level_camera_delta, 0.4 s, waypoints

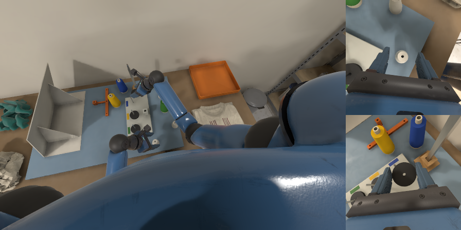R -221 656 465, -66 73 18, 26 0 97, 57. L -97 703 180, 48 83 27, 49 0 -87, 63. Base. Camera 792, 1 90 43, 100 -1 0

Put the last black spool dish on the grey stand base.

R464503484500500500495 L500500500 B500500500
